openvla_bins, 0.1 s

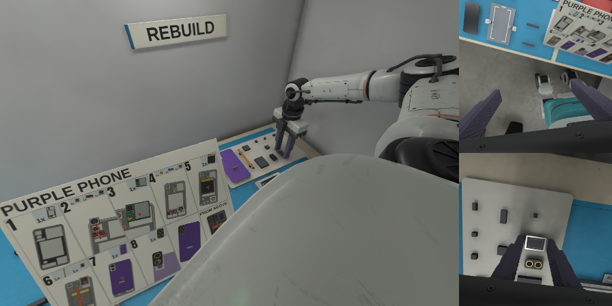R 208 -7 778, 0 72 69, 47 61 -64, 42. L -312 77 -5, 0 72 69, 63 -54 56, 128. Base. Head -51 44. Camera 562, 0 -72 -69

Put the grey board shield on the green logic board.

128 128 128 128 128 128 69 128 128 128 128 128 128 255 128 128 128 128 128
